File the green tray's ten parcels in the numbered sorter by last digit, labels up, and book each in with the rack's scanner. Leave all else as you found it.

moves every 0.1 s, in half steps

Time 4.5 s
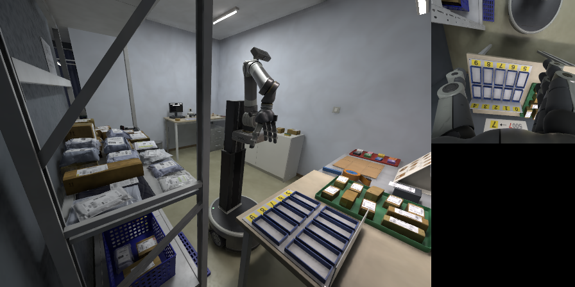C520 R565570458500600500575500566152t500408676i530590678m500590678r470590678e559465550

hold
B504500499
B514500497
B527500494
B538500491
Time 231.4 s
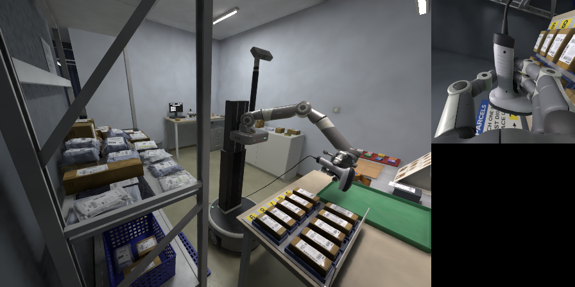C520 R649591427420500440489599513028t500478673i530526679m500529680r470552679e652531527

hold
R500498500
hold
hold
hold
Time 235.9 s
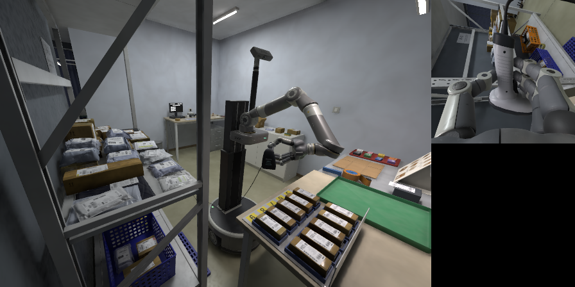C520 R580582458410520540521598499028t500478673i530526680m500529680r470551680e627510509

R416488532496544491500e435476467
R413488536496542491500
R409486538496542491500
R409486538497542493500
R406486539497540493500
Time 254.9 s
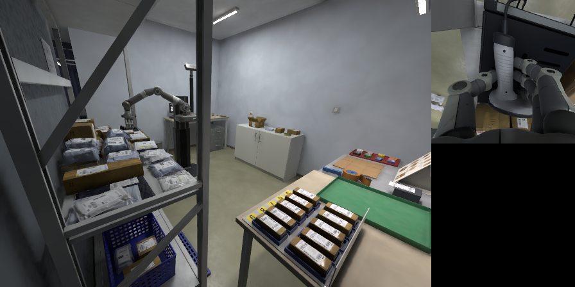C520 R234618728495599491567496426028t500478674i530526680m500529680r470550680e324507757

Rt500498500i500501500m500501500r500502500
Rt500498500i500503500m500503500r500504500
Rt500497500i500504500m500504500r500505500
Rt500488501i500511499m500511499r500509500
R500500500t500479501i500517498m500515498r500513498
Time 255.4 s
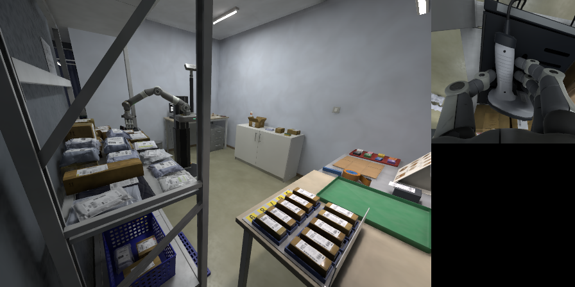C520 R234618728496600492567497426038t500473674i530532680m500534680r470555680e324508757

Rt500481501i500514498m500511498r500510498
Rt500487501i500508499m500506499r500504498
Rm500501500r500497499
R500490500r500494500
R500474500r500494500
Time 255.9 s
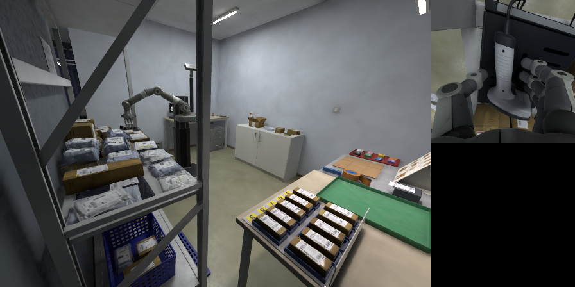C520 R234617728496600492567497426067t500454676i530545678m500545678r470560678e324508757

R503450501r500493500
R503426501t500499500r500493500
R516416502r500493500
R542424506r500493500
R568440510r500493500
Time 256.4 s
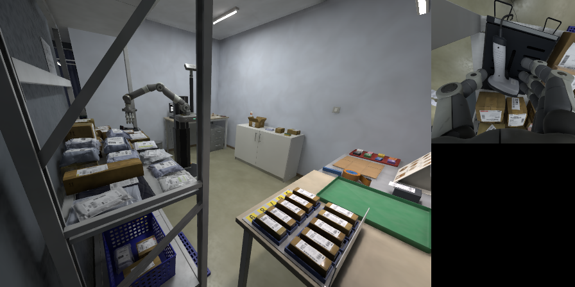C520 R240598729495600491567497426068t500454676i530545678m500545678r470550678e332496759

R584456511r500493500
R585470511
R578478509
R563484509
R543490508
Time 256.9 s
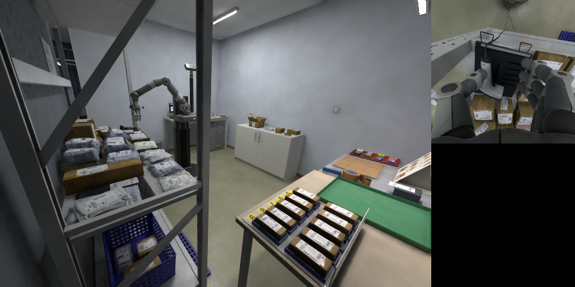C520 R260591732495599491567497426068t500454676i530545678m500545678r470545678e349480764

R524494505
hold
hold
hold
hold
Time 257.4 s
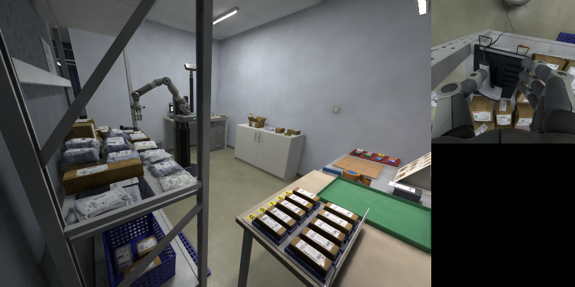C520 R263590732496600492567497426068t500454676i530545678m500545678r470545678e351478764

hold
hold
hold
hold
hold
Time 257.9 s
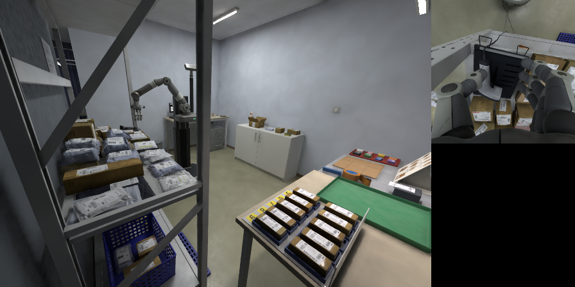C520 R263590732496600492567497426068t500454676i530545678m500545678r470545678e351478764

hold
hold
hold
hold
hold
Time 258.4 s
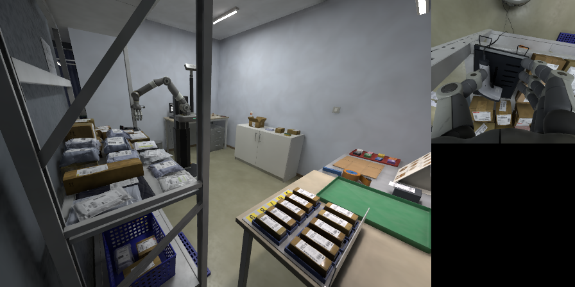C520 R263590732496600492567497426068t500454676i530545678m500545678r470545678e351478764

done
